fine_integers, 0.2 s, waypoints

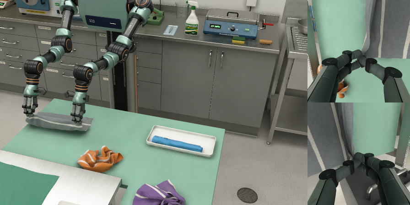R 740 -134 933, 47 5 -88, 88 4 47, 0, tips 0 -6 145, 12 0 145, -12 3 147. L 728 130 943, 39 -2 -92, -92 -4 -39, 0, tips 0 9 144, 12 -2 145, -12 -2 144. Base. Camera 1821 868 1884, -80 -26 -55, -31 95 1
74011,-13431,93334,19110,20121,5334,0,0,-565,14486,1151,19,14476,-1152,327,14696,72785,13033,94339,-20434,19779,-4347,0,0,908,14378,1151,-236,14546,-1152,-223,14440,0,0,0

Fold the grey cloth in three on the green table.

75937,-13275,91420,18759,19751,5911,0,0,1925,12916,1151,-1500,13618,-1152,-1812,13517,74292,13178,92712,-20233,19586,-4673,26,0,-1230,13175,1152,1532,13611,-1152,1138,13696,0,1,0
